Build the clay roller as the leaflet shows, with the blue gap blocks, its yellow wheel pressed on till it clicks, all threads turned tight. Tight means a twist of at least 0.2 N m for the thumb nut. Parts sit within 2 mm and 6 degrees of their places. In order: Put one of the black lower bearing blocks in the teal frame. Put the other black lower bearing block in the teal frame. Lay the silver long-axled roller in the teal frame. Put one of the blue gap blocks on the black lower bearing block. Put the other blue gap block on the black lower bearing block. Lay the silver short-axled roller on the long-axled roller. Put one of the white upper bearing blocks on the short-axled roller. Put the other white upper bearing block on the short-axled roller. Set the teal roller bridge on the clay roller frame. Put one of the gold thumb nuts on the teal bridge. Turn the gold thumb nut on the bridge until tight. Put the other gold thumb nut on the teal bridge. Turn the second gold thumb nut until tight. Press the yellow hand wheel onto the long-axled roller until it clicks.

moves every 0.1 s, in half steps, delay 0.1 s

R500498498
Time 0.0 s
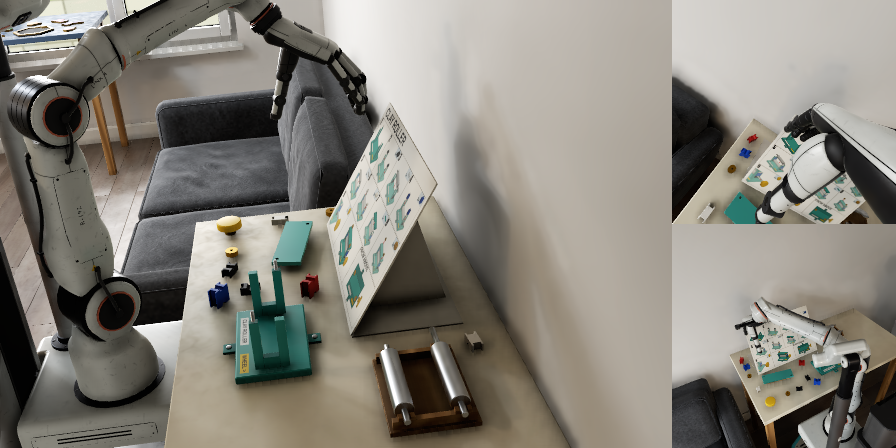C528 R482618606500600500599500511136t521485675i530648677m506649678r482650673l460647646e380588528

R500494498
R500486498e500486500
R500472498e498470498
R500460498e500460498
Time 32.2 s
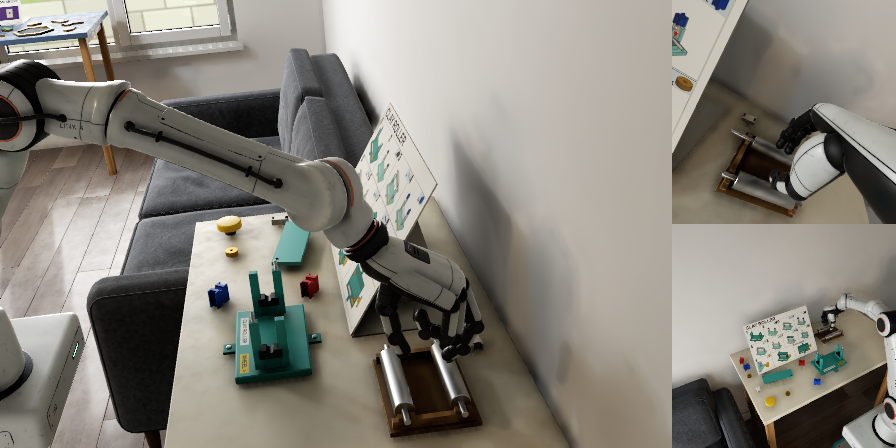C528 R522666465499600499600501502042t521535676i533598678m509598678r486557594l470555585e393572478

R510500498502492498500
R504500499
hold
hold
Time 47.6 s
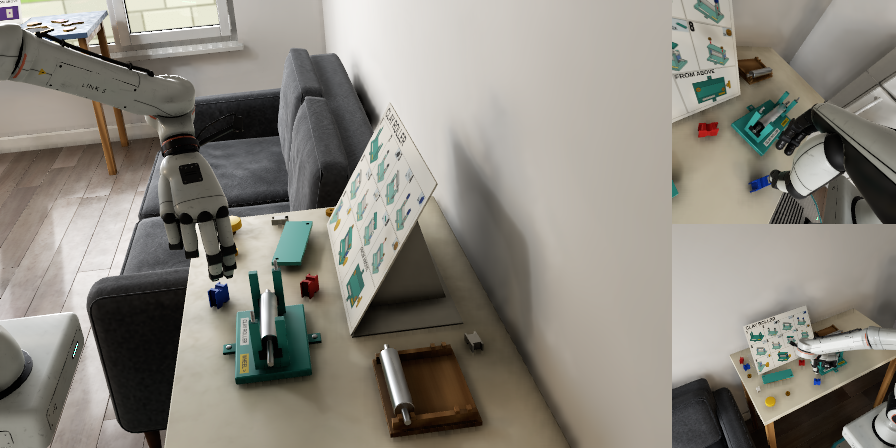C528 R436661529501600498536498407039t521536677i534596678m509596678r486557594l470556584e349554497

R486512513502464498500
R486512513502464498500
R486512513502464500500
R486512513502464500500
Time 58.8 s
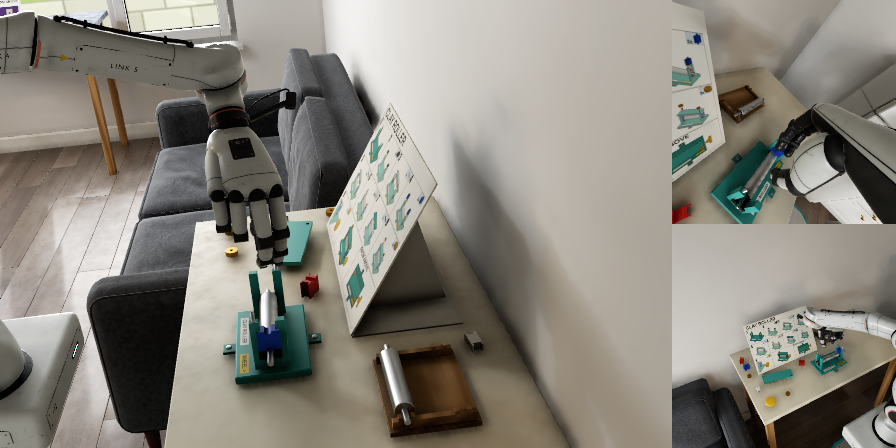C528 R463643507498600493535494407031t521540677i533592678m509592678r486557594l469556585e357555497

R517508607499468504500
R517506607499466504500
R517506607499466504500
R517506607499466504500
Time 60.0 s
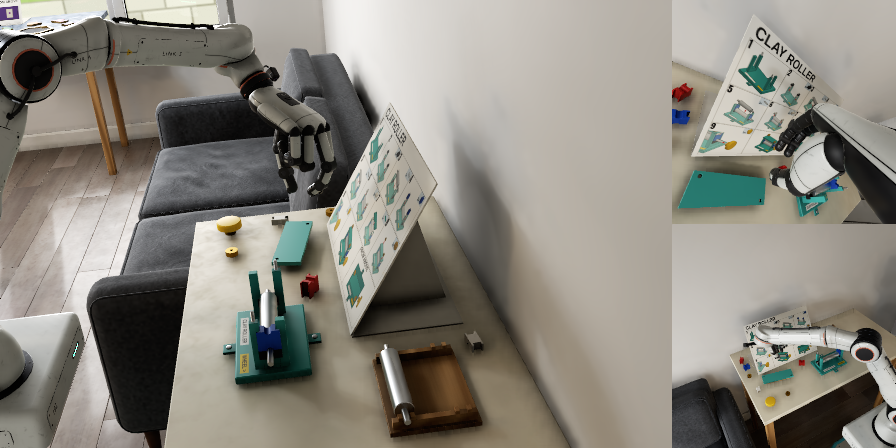C528 R475647578497598480590494457031t521540677i533592678m509592678r486557594l469556585e374570526

R517506607499466504500
R519508604499466504500
R522514602498466502500
R530530588498464500500
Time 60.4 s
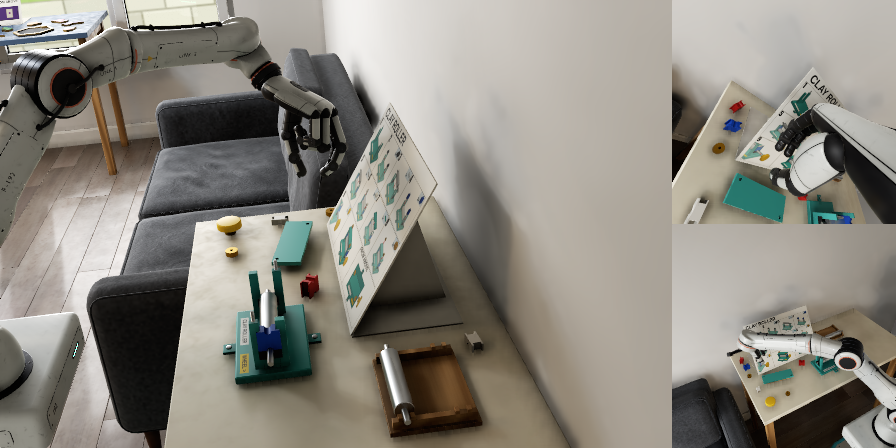C528 R479648602499597475598496481031t521540677i533592678m509592678r486557594l469556585e381581539

R543550567498462500500
R555564547498464500500
R559570532498466498500
R549564524500470498500
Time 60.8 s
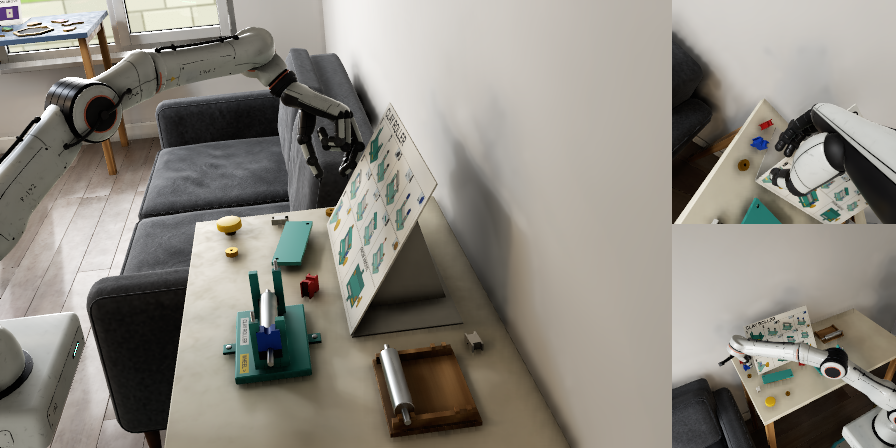C528 R488658617504596471600498508031t521540677i533592678m509592678r486557594l469556585e387596548

R533542514502480498500
R521522506504488497500
R511512502504494497500
R504504501
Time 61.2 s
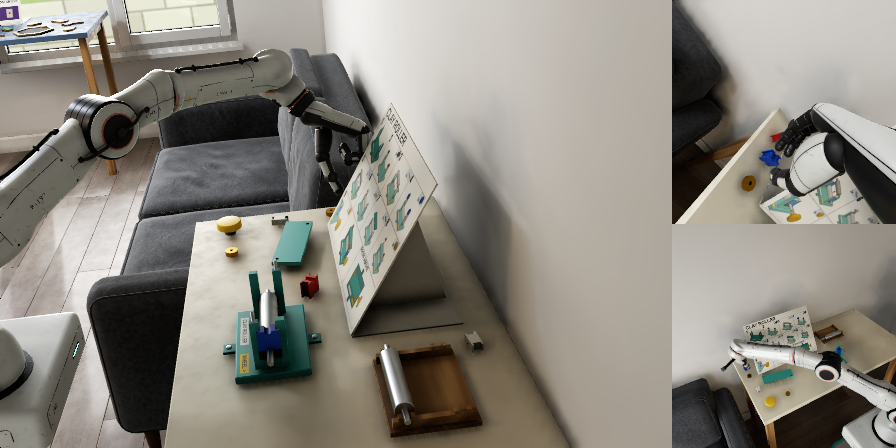C528 R496668621509595470597499524031t521540677i533592678m509592678r486557594l469556585e392603549

hold
R500498498
hold
hold
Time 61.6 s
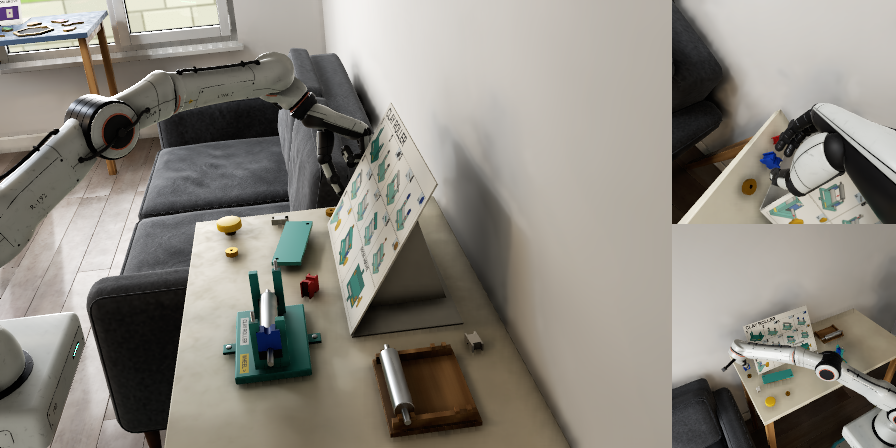C528 R497669621510595471597498525031t521540677i533592678m509592678r486557594l469556585e392603549

hold
hold
R497496496
hold
hold
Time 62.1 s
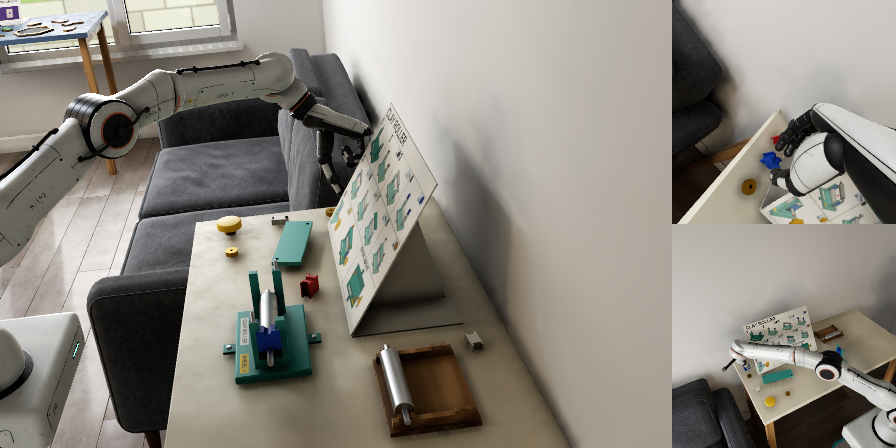C528 R497669621510595471597497525031t521540677i533592678m509592678r486557594l469556585e392602548

R498498498
hold
R500500498
R509510496498498500500
R519522494498496500500
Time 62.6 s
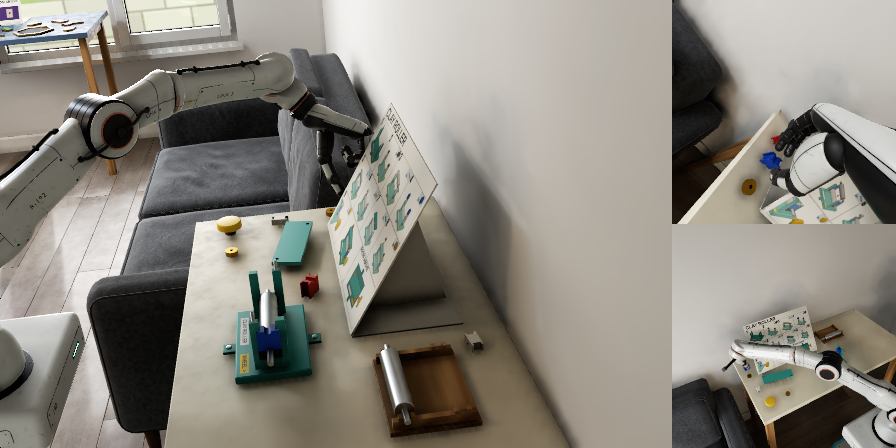C528 R498670621510595471597498525031t521540677i533592678m509592678r486557594l469556585e392602548

R517528493
R508526490
R502522489
R500518490
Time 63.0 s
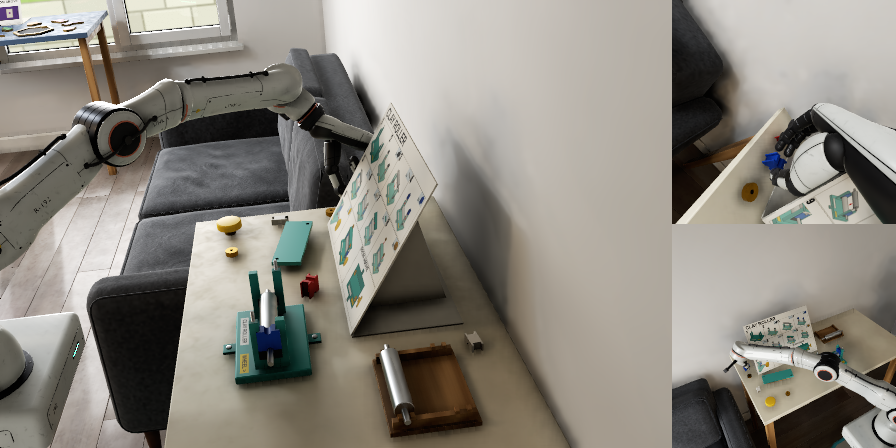C528 R501676620510595470596498526031t521540677i533592678m509592678r486557594l469556585e394606549

R499508494
hold
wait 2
Rt500504499i500497500m500498500
Rt500510499i500491500m500492500
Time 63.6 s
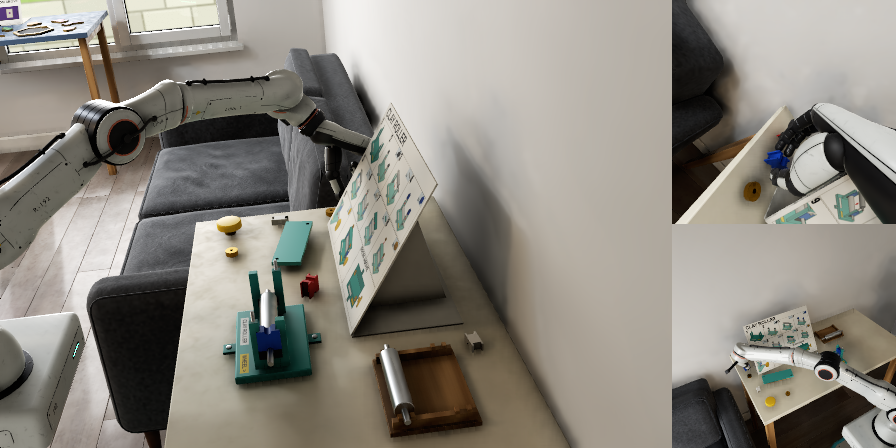C528 R501678619510595470596498526031t521540677i533592678m509592678r486557594l469556585e394605548

Rt500502500i500499500m499500500
Rt500505499i500498499m500498499r500500499l501500499
Rt500501500i500497500m500498500r501500500l501500500
Rt500503500r500500501
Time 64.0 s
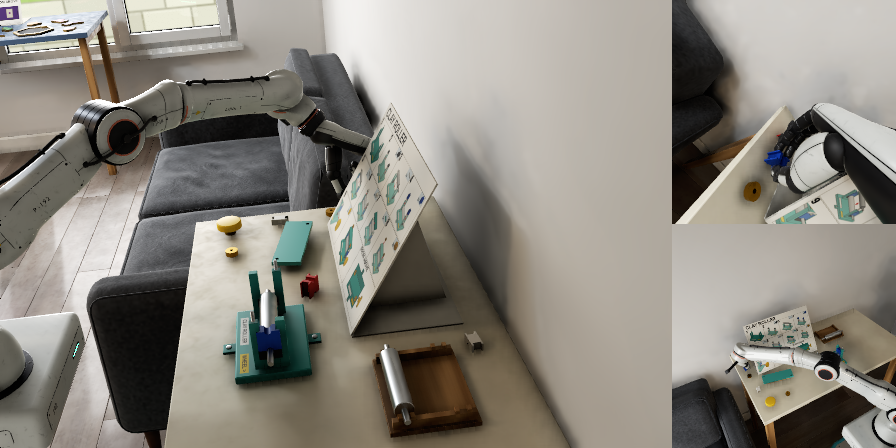C528 R501678619510595470596498526022t521546676i533588678m509589677r486557594l470556585e394605548

Rt500503500i500496500m500496500
Rt500499500i500501500m500495500
Rt500503499i500497499m500499499r500500499
Rt501509497i499495498m500498498r500500496l500500497
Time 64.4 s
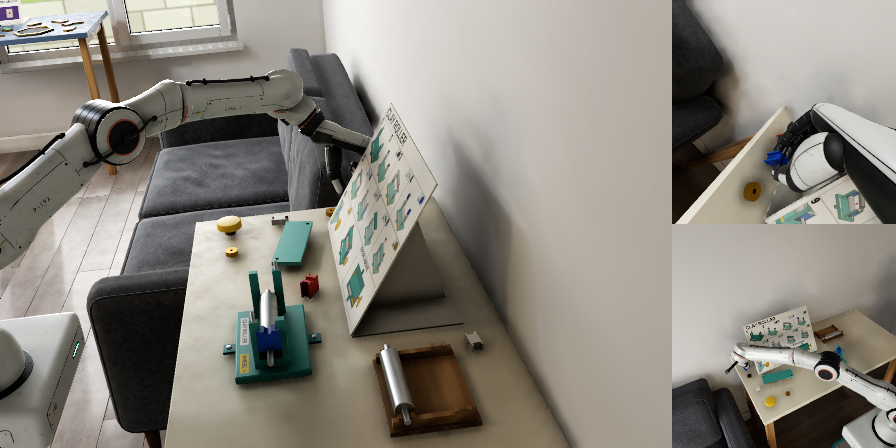C528 R501678619510595470596498526017t521547677i534585678m509585678r486557594l470556585e394605548

Rt501515496i499492498m500496498l501500496
Rt502515496m500494498r500500496
Rr500500496l501501496
Rt502513496r500500496
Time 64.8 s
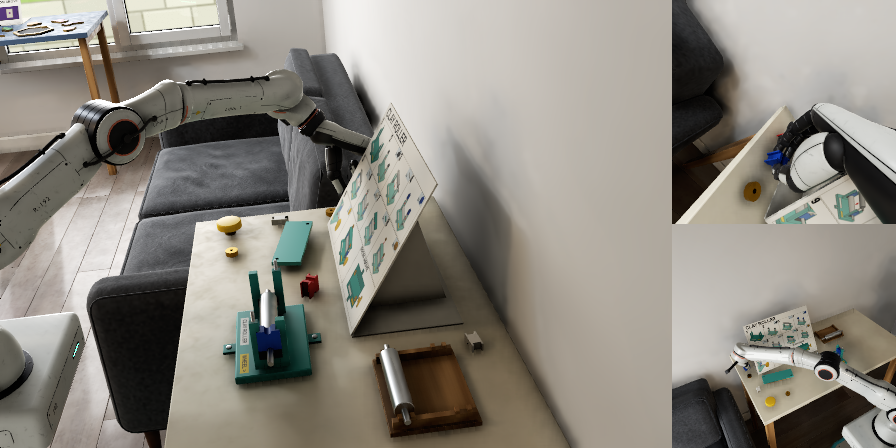C528 R501678619510595470596498526014t521549676i534584678m509585678r486557590l470556581e394605548

Ri498492497r500501496l500501497
Rr500501496l500501497
hold
R498494498r500501496l500501497
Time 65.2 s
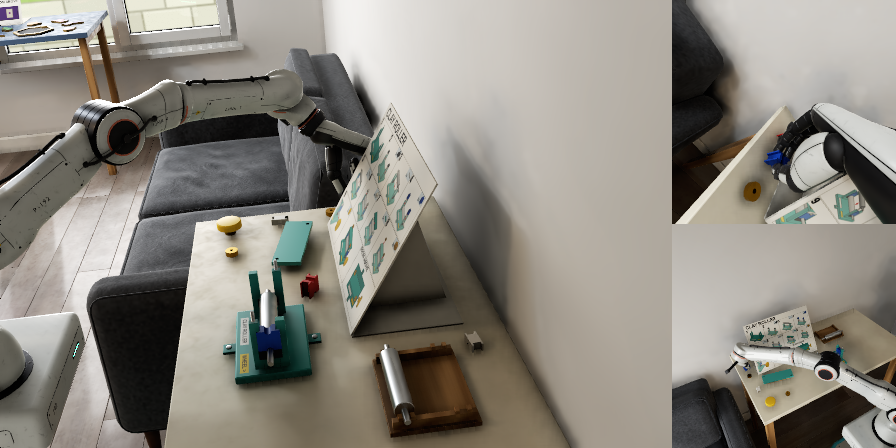C528 R501678619510595470596498526014t521549676i533583678m509585678r486558585l470557577e394605548

R492478503
R483458509i499493498r499501497l500501497
R461440509500492498500
R438434503500484500500r499502498l500501499
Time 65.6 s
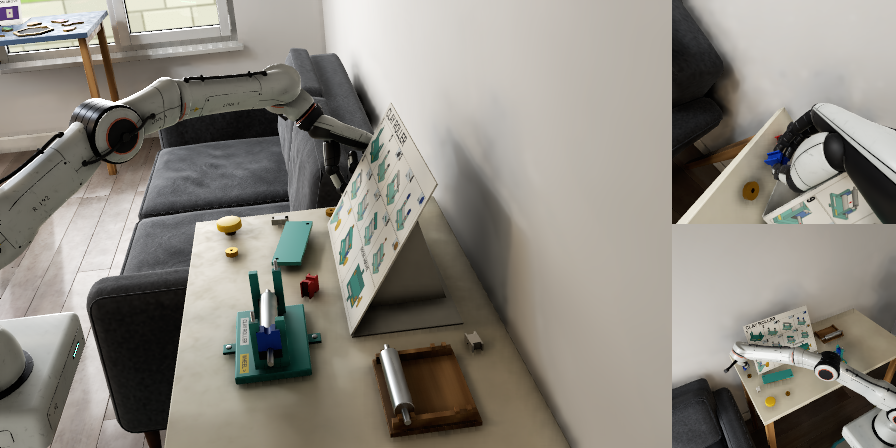C528 R499674620510595471596498526014t521549676i533583678m509585678r486558581l469558574e393604548

R431436488500476500500
R437446475500470500500
R450460448500468502500
R461470420501466504500
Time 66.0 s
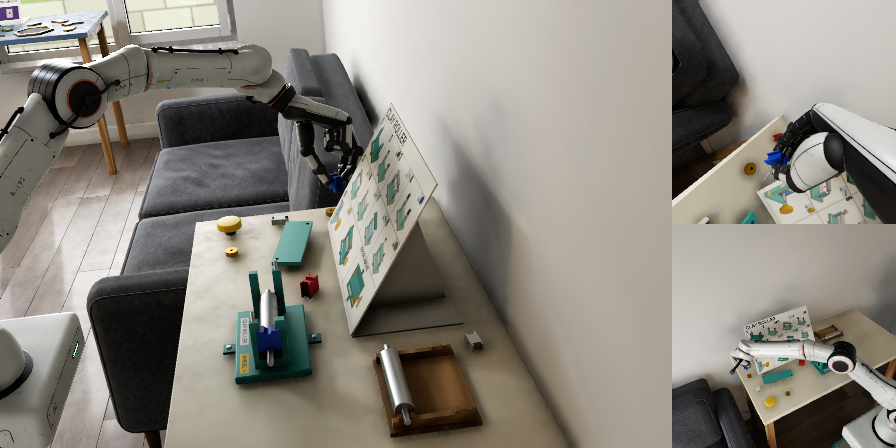C528 R487661619517595472590497543014t521549676i534584678m509585678r485560580l469560572e382583540

R470476402501466504500
R471476394500466502500
R471476397500466502500
R473478405501470504500
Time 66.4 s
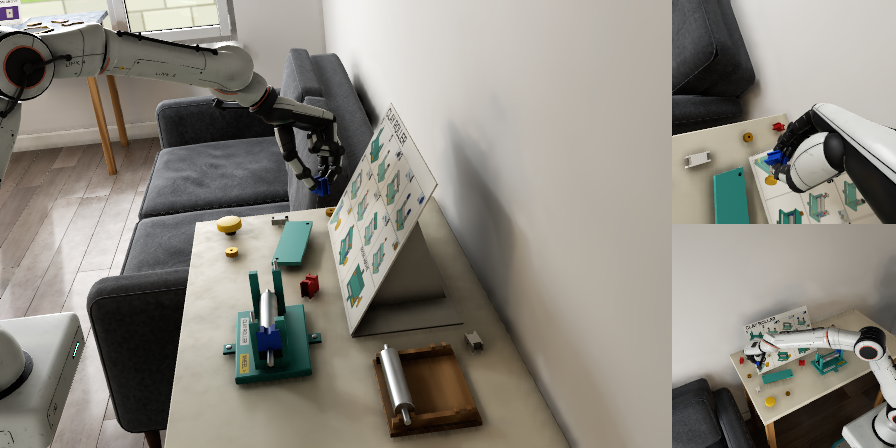C528 R479655600524594477576497565014t521549676i534584678m509585678r485560580l469560572e371565519

R476480413501472504500
R479482416499474504500
R479482420498474502500
R480482424500474502500
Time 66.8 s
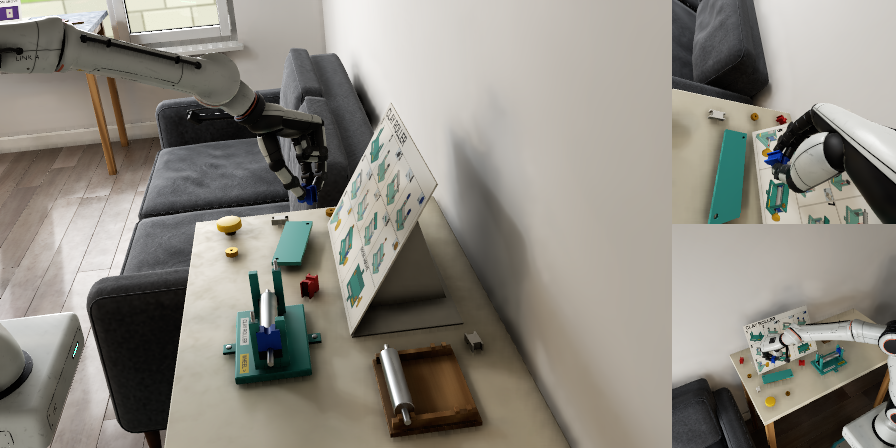C528 R474651581528595483559497581014t521549676i534584678m509585678r485560580l469560572e361557504

R480482424501476504500
R482484424499476504500
R482484422498474502500
R478480414500472502500
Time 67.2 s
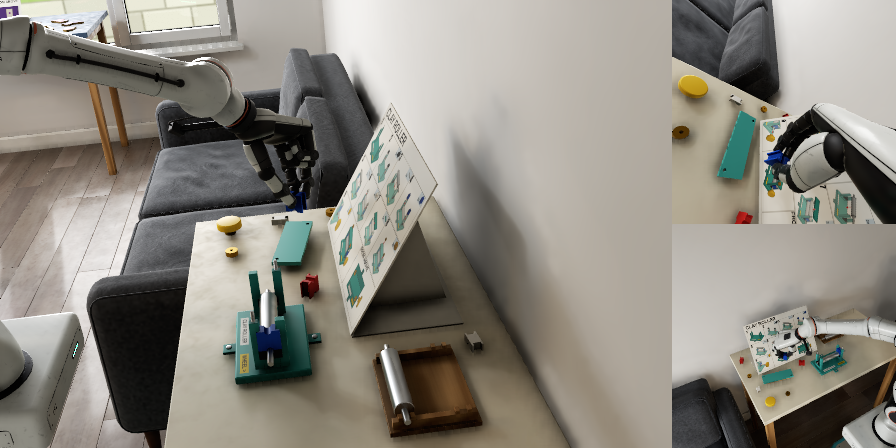C528 R469648565531594488542498591014t521549676i534584678m509585678r485560580l469560572e353554496

R477478407501470504500
R476476399499466504500
R473478397498464502500
R472486391498464502500
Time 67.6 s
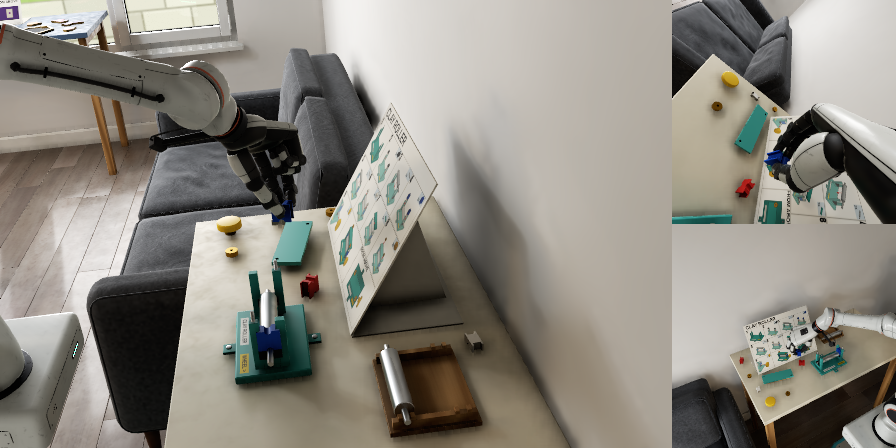C528 R464643546533594496519497598014t521549676i534584678m509585678r485560580l469560572e345553490

R472498389499466504500
R477514405499474504500
R481530420497480505500
R489538451497488505500
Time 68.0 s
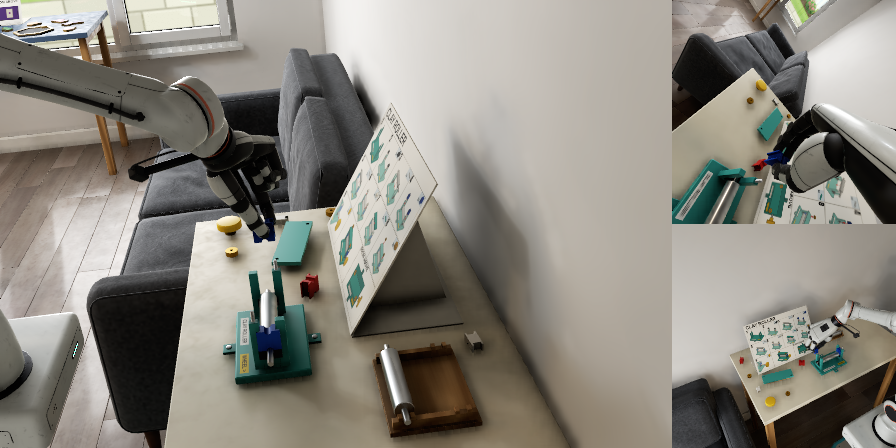C528 R458643524534594505494497600014t521549676i534584678m509585678r485560580l469560572e344553489

R496536480497494505500
R499524496
R502510498
R500502498
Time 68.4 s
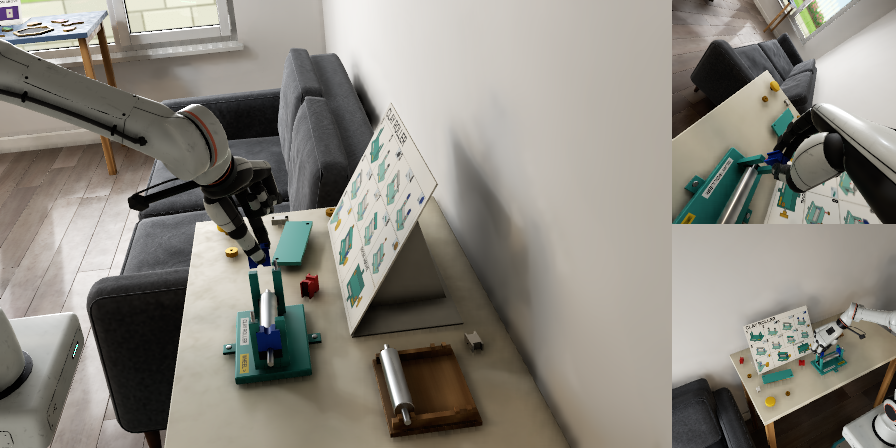C528 R456650518532595506488498599014t521549676i534584678m509585678r485560580l469560572e348553488

hold
hold
R500500500500502500500
R502502500
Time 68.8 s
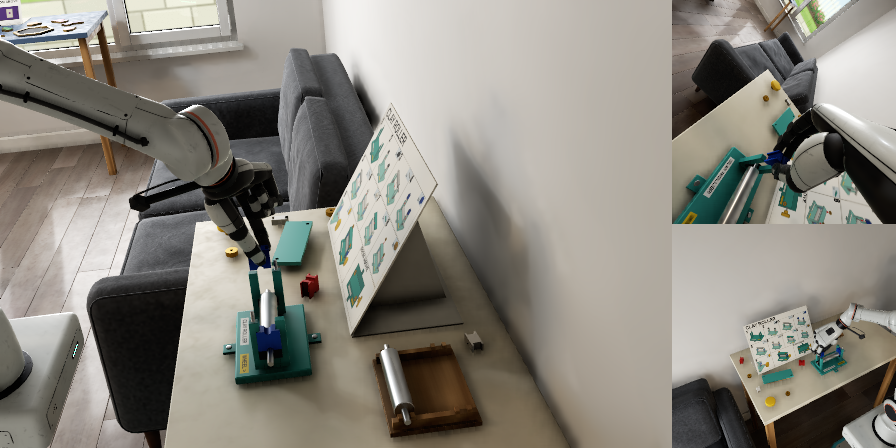C528 R456651518531595505489498599014t521549676i534584678m509585678r485560580l469560572e348554488

R504504499502502502500
R504504499
R504504499502502502500
R504506499502502502500
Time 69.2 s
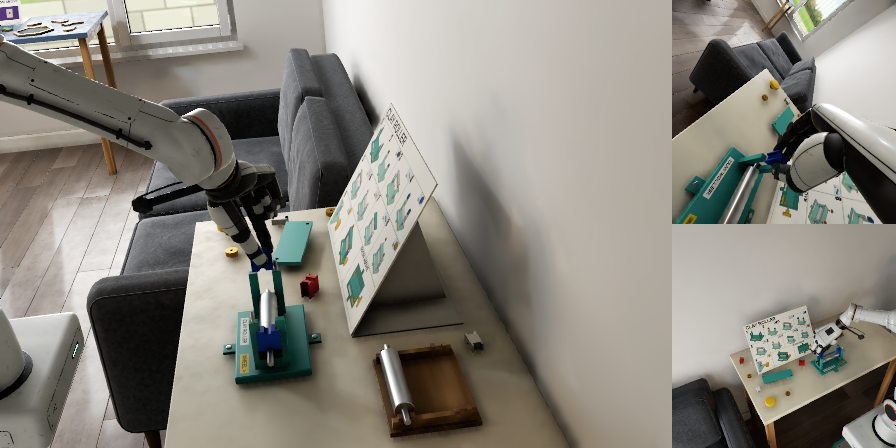C528 R457652518531595506490497599014t521549676i534584678m509585678r485560580l469560572e349554488

R502506500502502502500
R500508500
R500508498
R500508498
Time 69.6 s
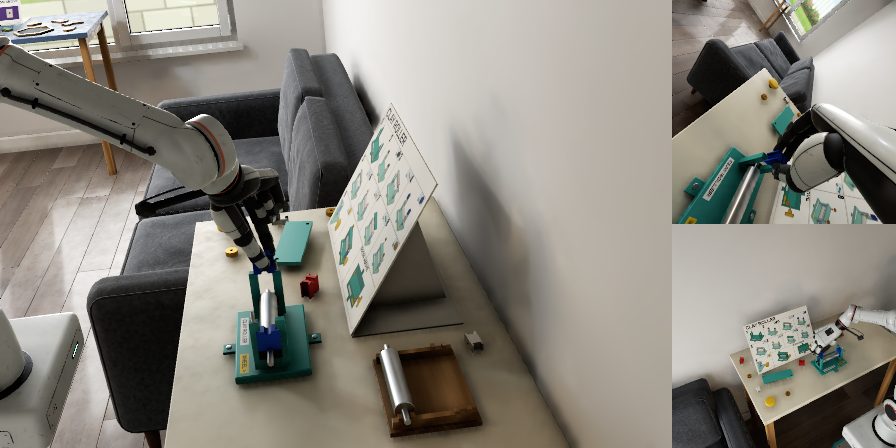C528 R458654519529595507491496600014t521549676i534584678m509585678r485560580l469560572e351554488

R498504498
R498502498
hold
hold
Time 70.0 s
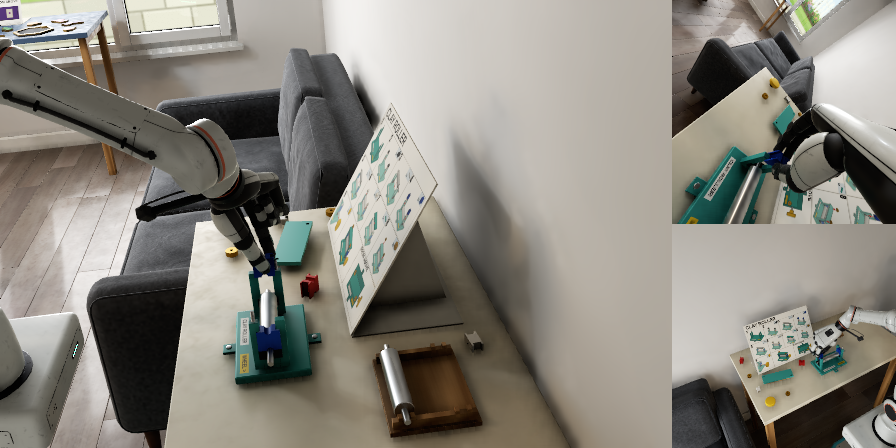C528 R458655518530595507491496600014t521549676i534584678m509585678r485560580l469560572e352554488

hold
hold
R500500500t502512497i499492497m499494497r500501499
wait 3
R498514500
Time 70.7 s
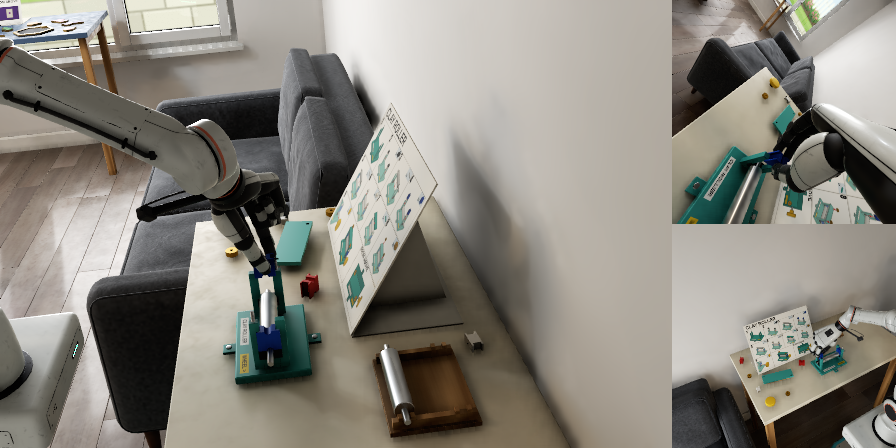C528 R458655519530595507491496600014t522548676i534583678m509584677r486561579l469560572e352554488

R498532500
R500540500
R498536498502500500500
R498526498
